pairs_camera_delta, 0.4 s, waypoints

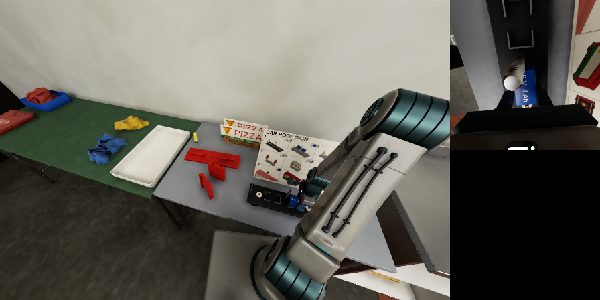R 365 259 746, -1 68 74, 30 -70 65, 41. Base. Camera 781, 0 -69 -73

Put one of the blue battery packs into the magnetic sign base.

position x=+0 y=-4 z=-3 rotation rx=+0.0 ry=-0.1 rz=+0.0 grip=-10 | base forward=+0 left=+0 turn_left=+0.0
